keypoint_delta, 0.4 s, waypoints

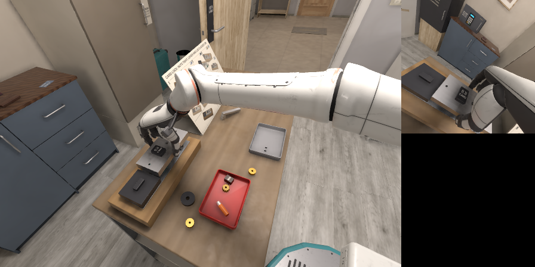R -165 478 422, -1 100 0, -90 -1 43, 55, tips 22 15 177, 20 119 178, 9 64 89, -14 61 80, -31 59 72. Base. Camera 581, -5 70 71, 100 7 0

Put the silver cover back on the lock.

R501503500485500507513500494t503552488i506448487m500500501r500500500l501500500 B500500500
